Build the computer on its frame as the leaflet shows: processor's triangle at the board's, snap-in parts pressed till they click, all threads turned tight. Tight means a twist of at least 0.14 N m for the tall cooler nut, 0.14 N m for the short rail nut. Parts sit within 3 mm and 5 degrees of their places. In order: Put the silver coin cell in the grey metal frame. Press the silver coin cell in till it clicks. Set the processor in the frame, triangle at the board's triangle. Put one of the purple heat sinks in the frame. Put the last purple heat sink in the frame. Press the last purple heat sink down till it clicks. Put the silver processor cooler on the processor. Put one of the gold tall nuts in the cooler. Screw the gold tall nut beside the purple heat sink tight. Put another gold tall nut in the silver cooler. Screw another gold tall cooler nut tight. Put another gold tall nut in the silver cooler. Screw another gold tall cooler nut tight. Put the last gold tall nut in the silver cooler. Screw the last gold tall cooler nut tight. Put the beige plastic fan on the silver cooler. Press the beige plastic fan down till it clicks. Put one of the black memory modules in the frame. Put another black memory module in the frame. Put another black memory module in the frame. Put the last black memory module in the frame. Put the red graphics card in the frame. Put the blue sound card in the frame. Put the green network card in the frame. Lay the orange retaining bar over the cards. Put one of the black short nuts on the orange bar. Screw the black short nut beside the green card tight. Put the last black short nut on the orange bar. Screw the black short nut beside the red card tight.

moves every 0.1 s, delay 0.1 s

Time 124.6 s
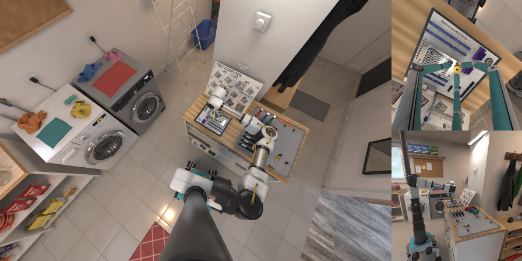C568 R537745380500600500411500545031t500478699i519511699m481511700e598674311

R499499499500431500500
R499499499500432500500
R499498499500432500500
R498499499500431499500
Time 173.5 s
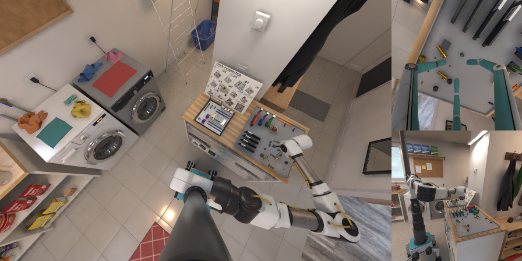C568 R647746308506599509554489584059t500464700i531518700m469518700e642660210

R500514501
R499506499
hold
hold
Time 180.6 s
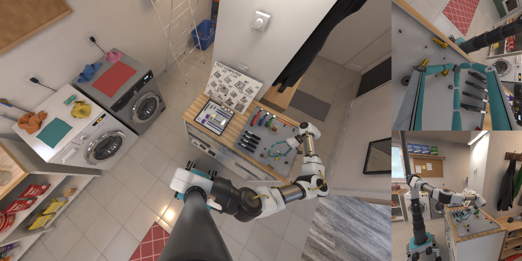C568 R642752299438571465427465558019t500484699i514508700m486508699e640675247

hold
hold
R498499499
R498499499500500500500
hold
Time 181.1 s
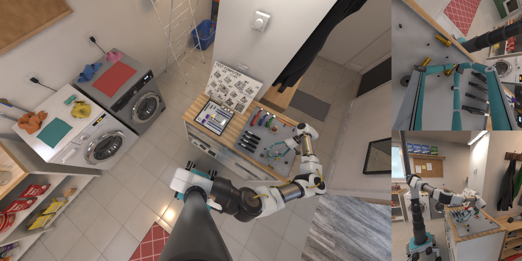C568 R642755299439571465426465558019t500484699i514508700m486508699e640677248

hold
R499502499
R499505498
R499509498
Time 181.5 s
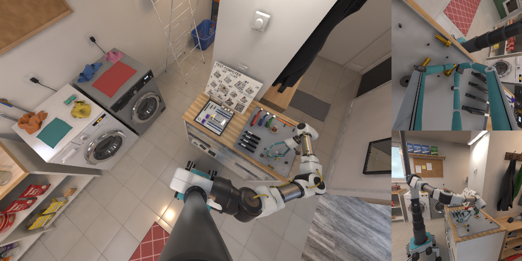C568 R642755299438571465426465558019t500484699i514508700m486508699e639677249

R499510498
R498509498
R498507499
R498504499
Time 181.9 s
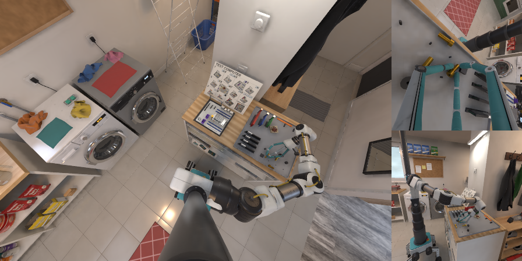C568 R642759298438571465426464558019t500484699i514508700m486508699e639678249

hold
hold
Rt500501500i497499500m502499500
Rt500504500i496498500m504498500
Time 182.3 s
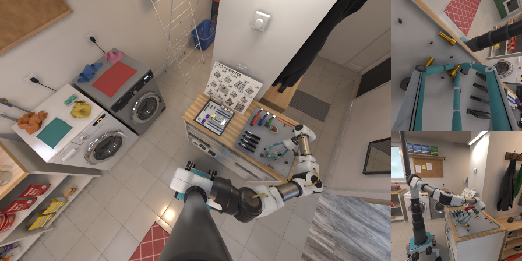C568 R642760298438571465426465558018t500485699i514508700m487508699e639679250

Ri496498500
Rt500503501i496497500m504498500
Rt500498500i496497500m500499500
Ri496497500
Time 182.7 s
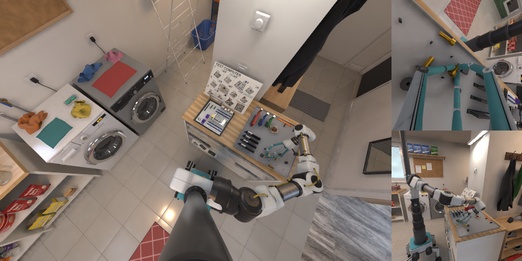C568 R642760298439571465426465558010t500489700i508505700m489507700e639679250

Rt500498500i499500500
Rt500505499i495498498m506496498
Rt500507499i493496497m508495497
Rm508495497
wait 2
R498492499501500499500t500505498
R498485499502499497500
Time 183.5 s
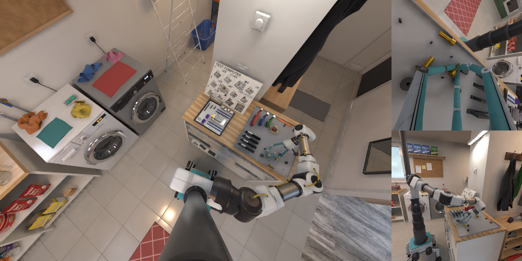C568 R642760298438571465426465558007t500489699i506503699m490507699e639679250

R497482498506500489500t500504498i496498498m506495497e510481470
R494483497511500481500t500503499i499500500m505495498e513472450
R491486494516500473500
R489488493519500469500t500505499i498500500m505494498
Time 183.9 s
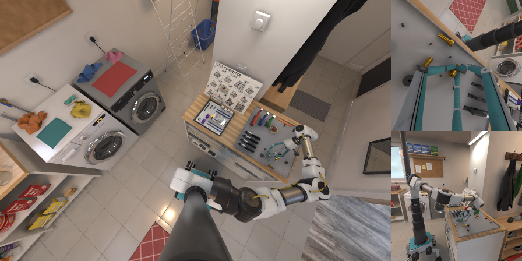C568 R642757298447579469422470555006t500489699i505502698m491507699e641673240

R487489492521500466500i496499498m506493497
R485492492522500464500
R484495492523500463500t500505498i497499499
R483498493522500464500i499499500
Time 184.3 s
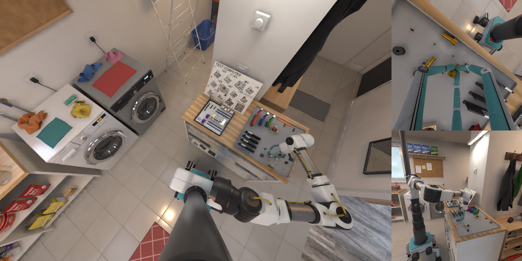C568 R642755297485598490414492551005t500489699i504502698m490506699e643662216

R483500494521499466500
R484503495520499468500
R486505495519499471500m505494498
R489507496516499477500m506493497
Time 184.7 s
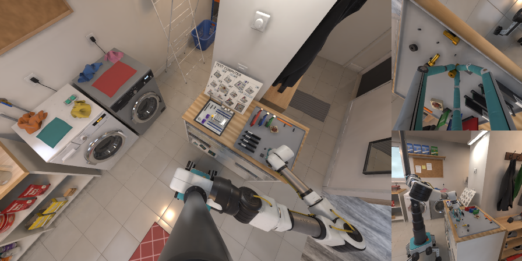C568 R640755297527595514416517551005t500489699i504502699m490506699e640657203

R492507498511499484500i499500500m505494498
R495506500506500491500t500504499i500501500
R498505500503500496500t500503499i500500499m503496498
R499503500t500501500i500499500m501499500
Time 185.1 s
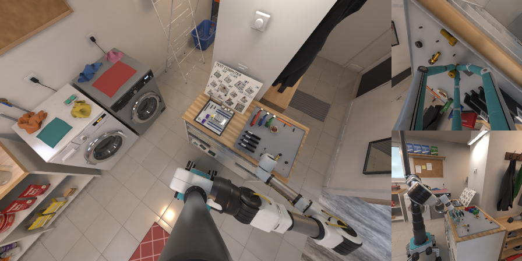C568 R639757297547584527420528554006t500489699i504503699m490506700e640660202

Rt500499500i500499500m499500500
Rt500499500i501500500m499500500
Rt500498500i502501500m498501500
Rt500498499i503502500
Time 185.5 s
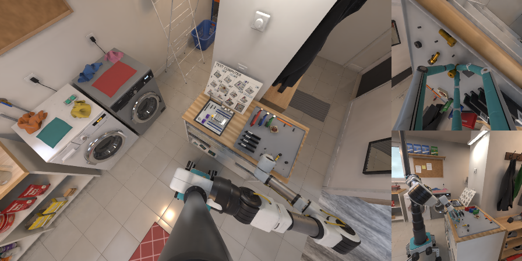C568 R639758297548583528421528554008t500488699i505503698m489507700e640661202

Rt500494500i508505501m495503500
Rt500494501i509506501
Ri507504501
Rt500499500i504502500
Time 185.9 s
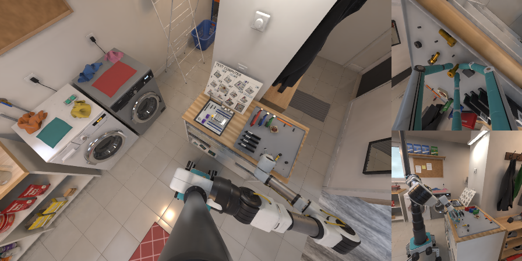C568 R639758297548583528421528554022t500482699i513508699m484510700e640661202

hold
hold
hold
R500495500497500504500t500497500i503502500m497501499
R501491501495500508500t500493500i506504500m494503499
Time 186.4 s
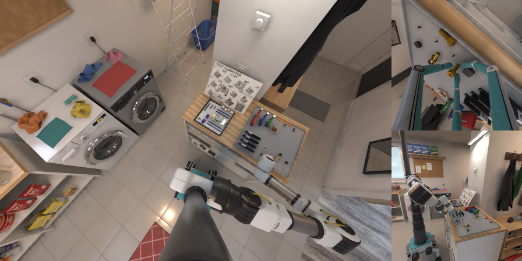C568 R639758297548583528421528554026t500481699i517510699m483510700e640661202

R503488502491500514500
R504488503489500518500m497502500
R506487504487500522500i501500500
R507488504487500523500
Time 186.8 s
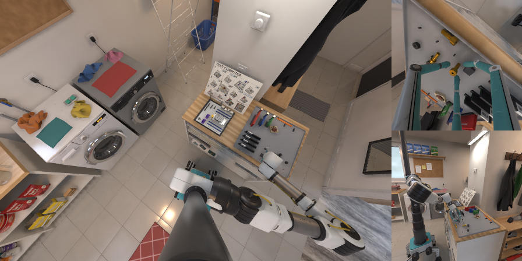C568 R640756297536591520417521552039t500474699i522513699m478513699e640658202

R505488505488500522500
R504490504489500519500
R502492503491500515500
R501494502493500512500
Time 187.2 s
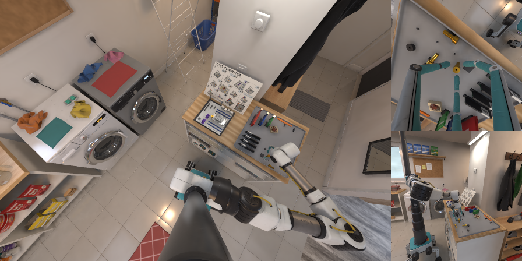C568 R641753298511599506414506550040t500474699i523513699m477513699e641657205

R500496501
R499497500498500503500
hold
hold
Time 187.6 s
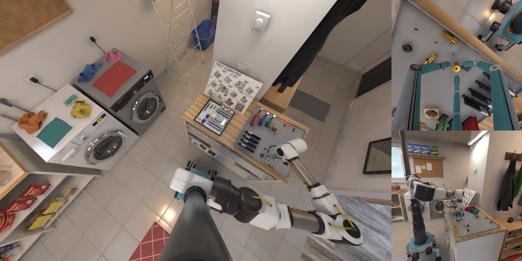C568 R640752298500600500413500550040t500474699i523513699m477513699e641659208

hold
R499502499500498500500t500504500i496498500m503498500
R499505499500497500500t500505500
R499505499500497500500t500505500i496498500m503498500
Rt500505500i496498500m503498500
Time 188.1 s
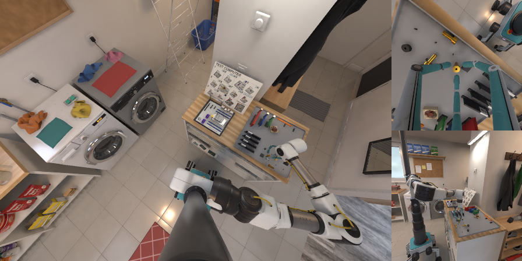C568 R640753298500600500413500549033t500477699i520511699m480512699e642659208

Rt500505500i496498500m503498500
Rt500505500i496498500m503498500
Rt500505500i496498500m503498500
Rt500505500i496498500m503498500
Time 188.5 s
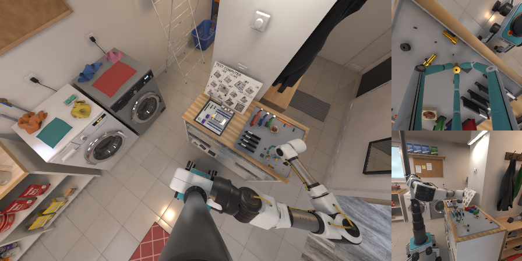C568 R640754298500600500412500547022t500484699i515509699m483510699e642659208

Rt500505500i496497500m503498500
Rt500499500i500499500m504498500
Rt500504499i495497498m504498499
Rt500510496i488493495m510495496
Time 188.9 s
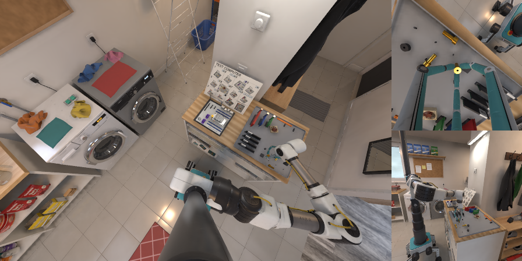C568 R640754298500600500412500547017t500487700i513508700m486508700e642659208

Rt500513495i484491493m513493494
Rm513492495
Rm513492495
Ri484490494
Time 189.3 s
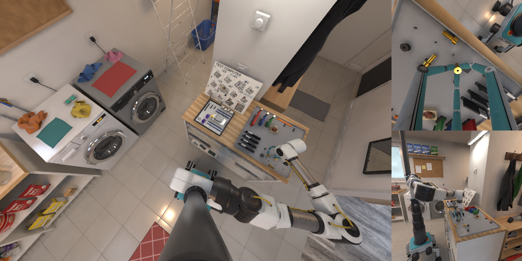C568 R640754298500600500412500547014t500490699i512508699m487507699e642659208

Rm514493495
hold
Rt500511496i483489493m515492494
R499496499
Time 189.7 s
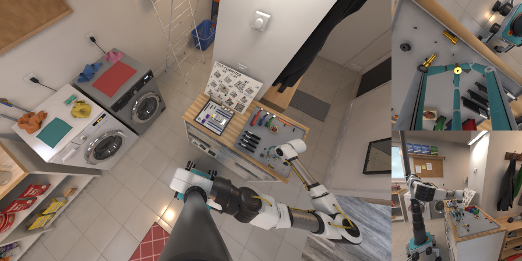C568 R640754298500600500412500547014t500490699i512508699m487508699e642659208

R499486500t500512496i482489492
R496474502500499500500m515492494
R486467513500491500500
R473467526499482500500
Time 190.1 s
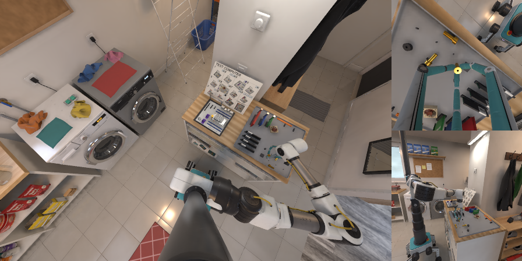C568 R640750298500600500412500547013t500490699i512508699m487507699e641658208

R460475540499470500500e506514541
R451482549499462500500e505519554
R446488552499458500500e503519560
R445490553499458500500
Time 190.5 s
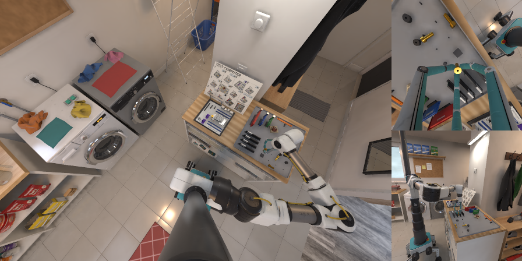C568 R629741310500600499402500518013t500490699i512508699m487507699e643663220

R446491553499459500500
R446490554500459500500
R446490554500459501500
R446490553500459501500
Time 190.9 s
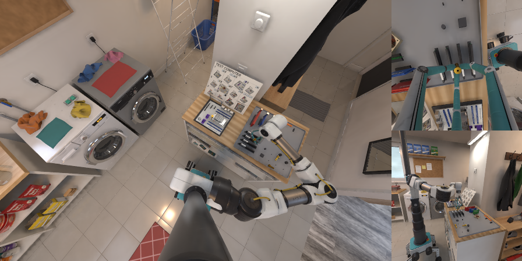C568 R611738329500600498405499468013t500490699i512508699m487507699e642669244

R446491553500459501500
R446491553500459500500t500511496m516493494e473501566
R445491553500458500500
R446490553500458501500
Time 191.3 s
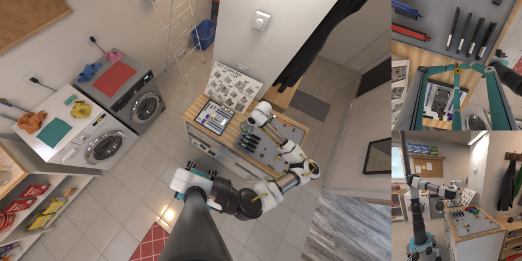C568 R593736348500600497433498426013t500490699i512508699m487508699e634673269

R446492552500457501500
R449494550500457501500
R455501543500465501500
R465508534501475501500
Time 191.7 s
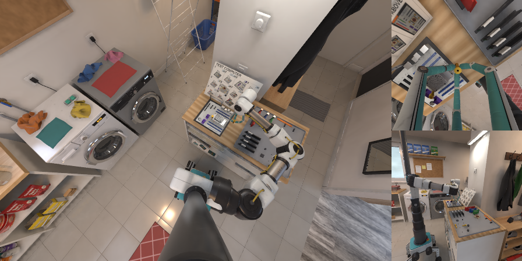C568 R575733366500600496478496402014t500490699i512508699m487508699e621671291

R478516520501487501500
R490520509
R497515501
R499507499
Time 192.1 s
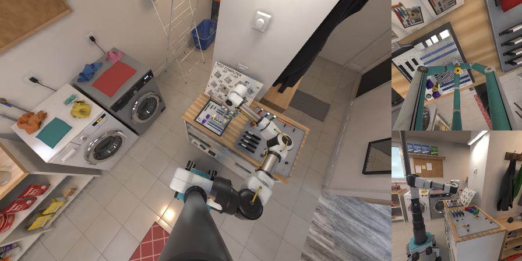C568 R567738375500600496501496400014t500490699i512508699m487508699e613673299

R499501499
hold
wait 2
R499501500499500499500
R499503501
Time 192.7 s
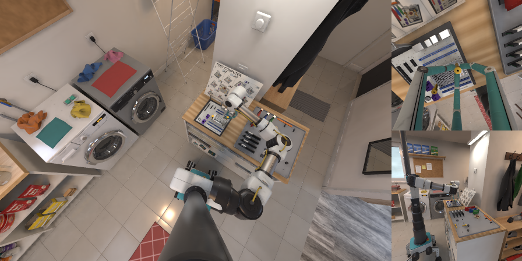C568 R566740375500600496501496400014t500490699i512508699m487508699e613674299

R499504501499499499500
R499503501
R499502500
R499502500
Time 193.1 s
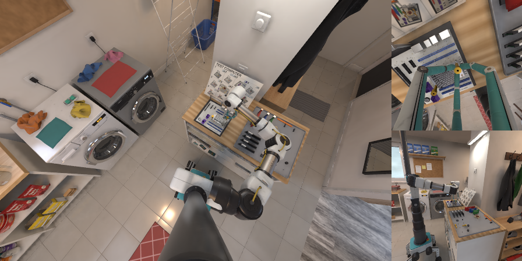C568 R566742376501600495501495400014t500490699i512508699m487508699e612674300

R499502499
R499502499
R499503498501500500500
R499503498503500500500
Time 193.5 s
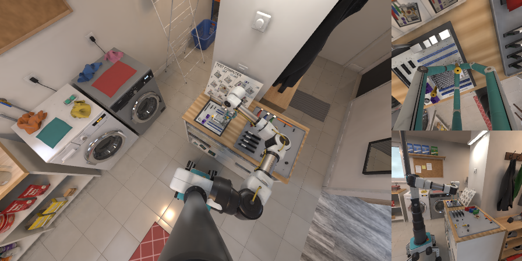C568 R567743376501600495501495400014t500490699i512508699m487508699e612675300

R499504497504500500500
R499503497504500500500
hold
hold
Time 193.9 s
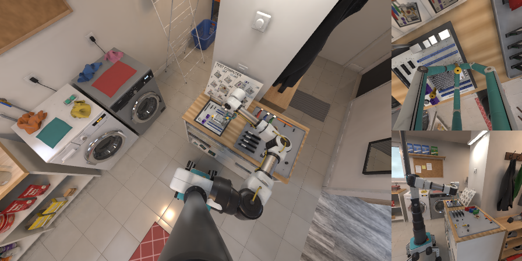C568 R567744375501600499502499400014t500490699i512508699m487508699e614676298

hold
hold
R500499498500522500500t501513496i481489492m517493494
R500499498500544500500t501513496m518492493e500504498
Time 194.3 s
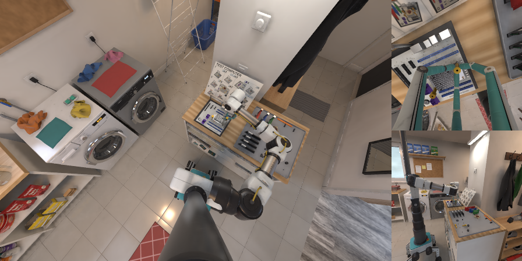C568 R566745375500600500502500400014t500489699i512507699m487507699e614676297

R500499498500559500500t501513495
R500498499500563500500t501514495
R499498499500564500500
R499498499500565500500
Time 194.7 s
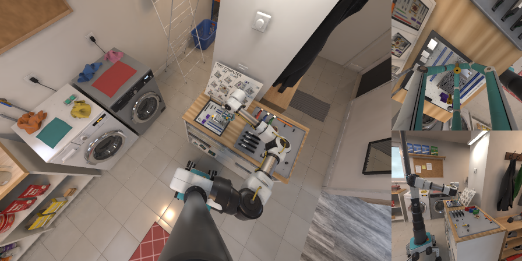C568 R567745375500600500446500416013t500489699i512507699m487507698e614679296

R499498499500565500500
R499499499500564500500
R498499499500564500500
R498498500500564500500e496510499
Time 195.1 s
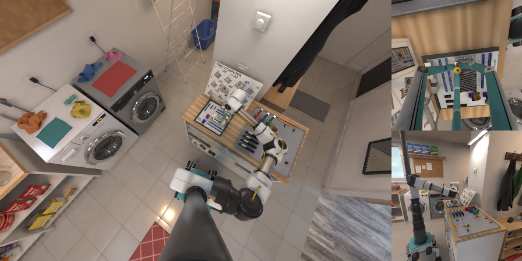C568 R567745375500600500402500479013t500489699i512506699m488508698e612683296

R498498500500564500500t501513495i479491491m516490493
R498498500500564500500e496508500
R498499500500564499500t501513496m514490494e500501499
R499498500500564499500
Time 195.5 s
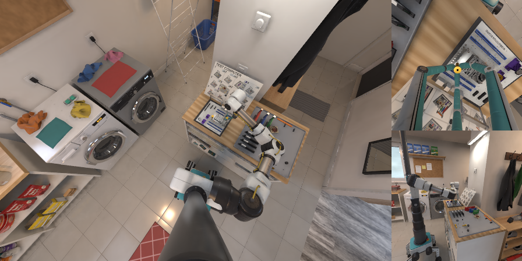C568 R567745375500600500415500553013t500489699i513506699m489507698e610687296

R499498500501564500500e500501500
R499499501501564500500t501514495i478492491e502498499
R499498501501564500500
R500498501500564500500e500500500
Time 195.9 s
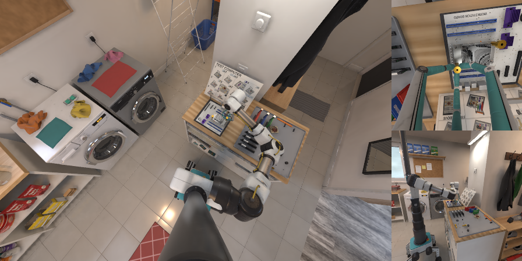C568 R566745375500600500477500597013t500488699i513506699m488506698e610687296

R500499501500564500500e502497500
R500498501500564500500
R500498501501565500500t501514495i478492491m514492494e500502499
R500499501501565500500t501515495e502498499
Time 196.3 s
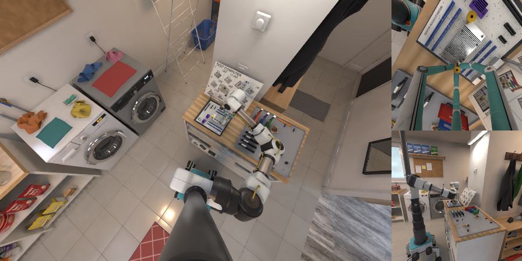C568 R566745375500600500551500586013t500488699i512506699m488506698e610687296

R501498501500564499500t501515495
R501498500500564500500t501511496i484493494m512495496e499503499
R501499500500564500500t500504499i495497499m504499499
R501498499500557500500t500499500i501500500m500501500
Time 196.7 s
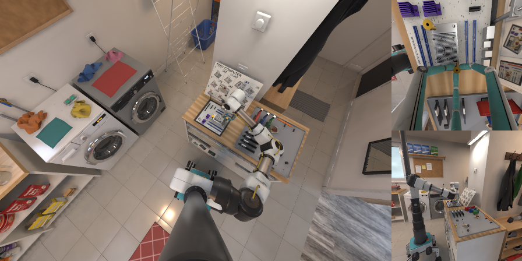C568 R566745375500600500597500525014t500488699i511507698m487505698e610688296

R501499499500520499500t500499500i501501500m500501500
R500499499500477499500t500499500i502501500m499501500
R500499500500446499500t500499500i502501500m498501500e508486501
R499499500500434500500t500494499i505503500m495503500
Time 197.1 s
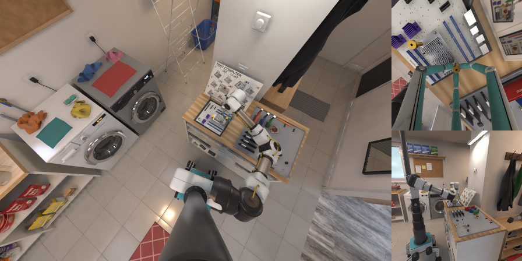C568 R567745375500600500600500492018t500484700i513507699m485506699e609690296

R499499500500432500500t500494499m496503500
R499498499500431500500m499503501
R499499499500431500500i501501501m500502501e507485500
R499499499500431500500t500501500
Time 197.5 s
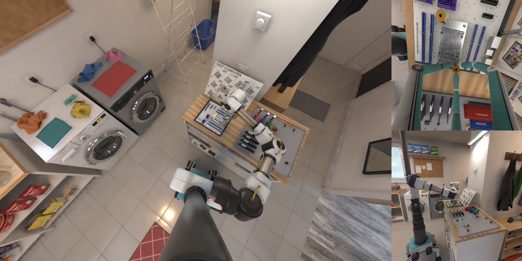C568 R567745375500600500574500567030t500478699i518510699m481510699e612684296

R498499499500432500500
R498499499500432500500
R498498499500431500500
R499498500500431500500e504487501
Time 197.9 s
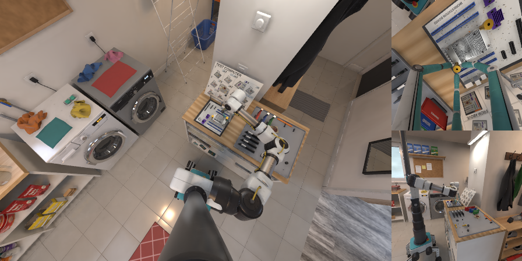C568 R567745375500600500501500600030t500479699i518511700m481511700e613680296

R499499500500431500500
R499499500500431500500
R499499499500431499500
R498499499500431499500
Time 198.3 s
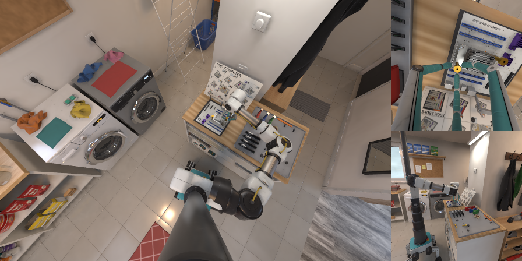C568 R567745375500600500426500568030t500479699i518511700m481511700e614676297

R498498499500432499500e502489502
R499498499500432500500
R499498499500431500500
R499499499500431500500
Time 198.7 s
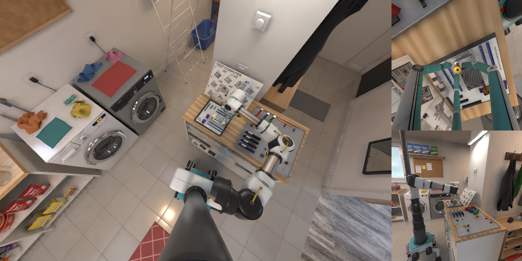C568 R567745375500600500400500491030t500479699i518511700m481511700e615672297

R498499500500431500500
R498499500500431499500e501491501
R498499500500431499500
R498498499500431500500t500502501i497498500m503498500
